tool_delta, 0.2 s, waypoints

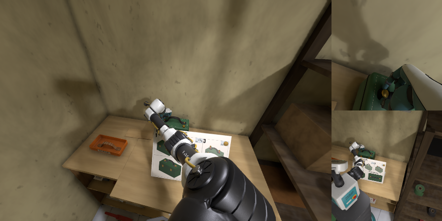R -14 626 722, 1 100 0, 46 -1 89, 8, tips 11 30 124, 19 62 125, 7 45 63, -10 43 56, -22 42 51. Base. Head -54 37. Camera 1568, 0 60 80, 100 0 0

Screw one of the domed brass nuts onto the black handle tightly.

R499500499501501452508t503495500i498507500m500499506r500497504l501498503 B500500500
